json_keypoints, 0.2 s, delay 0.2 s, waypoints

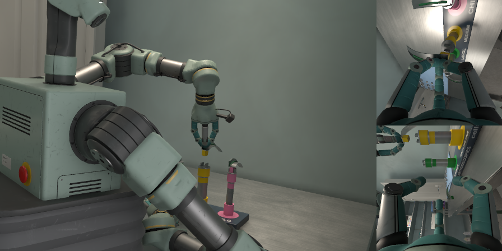R 407 62 100, 70 71 0, -36 36 -86, 62, tips 0 -39 147, 34 19 146, -34 20 147. L 598 121 243, 28 17 -94, -64 -70 -32, 0, tips 0 6 144, 5 -2 145, -7 -4 146. Base. Camera -399 -875 520, 67 73 -16, 74 -67 8
{"right": {"points": [322.9, -23.5, 100.1, 422.0, 47.1, 135.9, 392.7, 76.4, 64.9], "thumb": [0.0, -39.0, 146.6], "index": [34.0, 19.2, 146.5], "middle": [-33.9, 19.7, 146.5]}, "left": {"points": [564.3, 100.5, 356.3, 591.2, 114.2, 239.8, 604.0, 128.3, 246.1], "thumb": [0.0, 6.1, 144.3], "index": [5.4, -1.8, 145.3], "middle": [-6.9, -3.8, 146.3]}, "base": [0.0, 0.0, 0.000]}

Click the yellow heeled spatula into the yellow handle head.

{"right": {"points": [322.5, -23.7, 100.3, 421.7, 46.8, 136.4, 392.3, 76.3, 64.8], "thumb": [0.0, -39.8, 146.0], "index": [33.6, 19.0, 146.8], "middle": [-34.4, 20.1, 147.0]}, "left": {"points": [563.3, 100.7, 342.9, 575.1, 96.8, 218.6, 619.1, 145.4, 240.5], "thumb": [0.0, -23.8, 120.2], "index": [-31.6, 17.3, 103.6], "middle": [32.4, 19.1, 101.6]}, "base": [0.1, 0.0, 0.000]}
